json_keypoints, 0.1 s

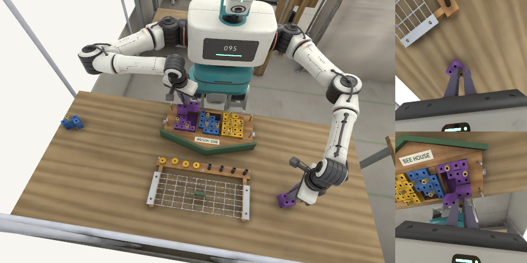R 236 -165 131, -23 11 -97, -44 -90 0, 13. L 612 268 65, 0 0 -100, -86 50 0, 13. Base. Camera 826 -118 878, -50 1 -87, -4 100 4
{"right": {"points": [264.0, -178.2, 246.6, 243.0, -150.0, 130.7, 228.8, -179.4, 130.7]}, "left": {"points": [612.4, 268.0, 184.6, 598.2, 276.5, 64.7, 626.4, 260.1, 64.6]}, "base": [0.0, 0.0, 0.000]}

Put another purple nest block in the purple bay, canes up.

{"right": {"points": [264.7, -178.8, 239.1, 240.9, -156.2, 123.2, 232.2, -174.2, 123.2]}, "left": {"points": [612.5, 268.0, 184.8, 603.6, 273.4, 64.8, 620.9, 263.4, 64.8]}, "base": [-0.1, 0.0, 0.000]}
